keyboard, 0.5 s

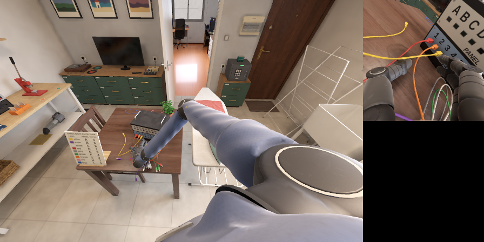R -377 927 668, -30 41 86, 74 -46 48, 63, tips 0 -40 177, 15 46 178, -15 45 177. Base. Camera 1732, 0 69 72, 100 0 0

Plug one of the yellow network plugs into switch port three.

> x19 thumb 0 22 0
